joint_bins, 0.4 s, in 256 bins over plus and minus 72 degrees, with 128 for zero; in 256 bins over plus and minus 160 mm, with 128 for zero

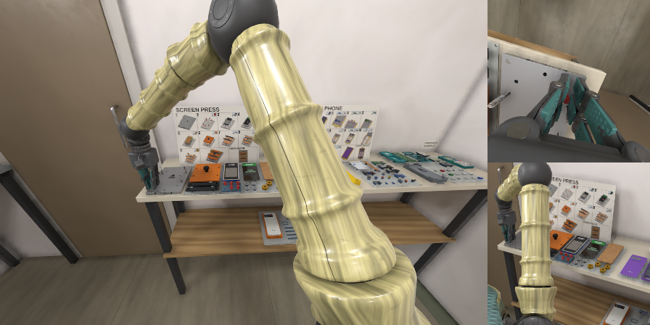R joints 143 4 24 91 -20 -57 60, 788 -54 40, 0 1 -100, 52 85 1, 11. Torso joints 408. Base. Head -35 28. Camera 125 -52 432, 72 -50 -48, -57 -82 0

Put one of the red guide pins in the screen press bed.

128 128 128 128 128 129 128 16 128 128 128 128 128 128
